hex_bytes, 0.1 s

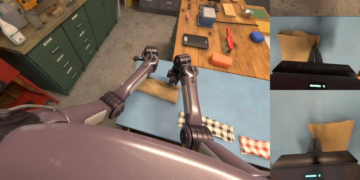R 240 613 413, 0 100 0, -35 0 -94, 2. L 85 613 479, 0 100 1, 36 -1 93, 3. Base. Camera 1517, 0 86 51, 100 0 0

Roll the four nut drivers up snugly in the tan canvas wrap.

8087FC801800800800EA0800800800800800800EC2800800800
